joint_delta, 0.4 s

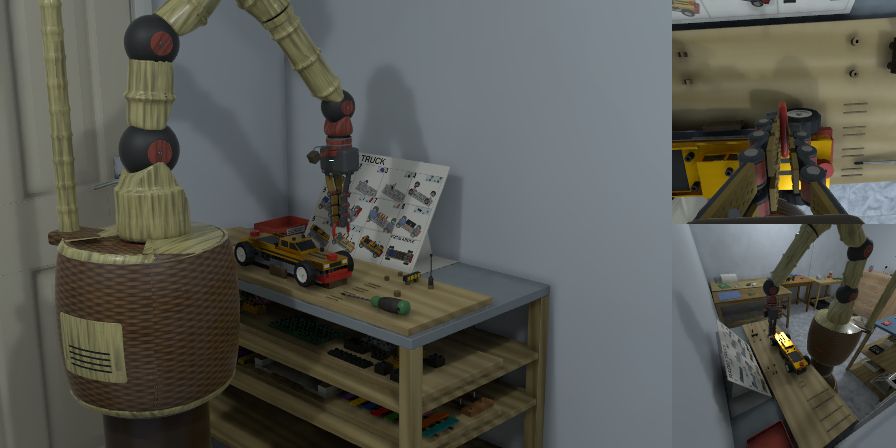R joints 29 5 36 102 -2 36 -9, 452 -240 160, 0 -2 -100, -33 -94 2, 6. Torso joints 251. Camera -1469 -1260 697, 85 46 -25, 47 -88 -1

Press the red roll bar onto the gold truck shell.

R401418506583511496595494
